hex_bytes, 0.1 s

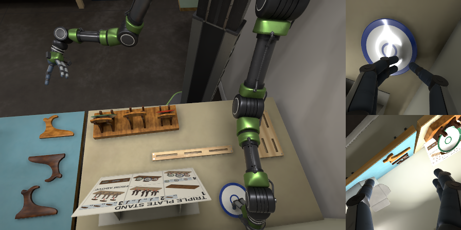R -576 794 606, 13 27 -95, 88 -48 -2, 126, tips 0 -73 146, 12 72 147, -12 71 146. L 311 865 -5, -4 99 14, 31 14 -94, 22, tips 0 20 146, 12 -19 147, -12 -19 147. Base. Camera 1759, 3 89 46, 100 -4 0

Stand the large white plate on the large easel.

80080080080080080000080080080080080080080080080080281484B8147F87FED36800800800800800800800800800800800800
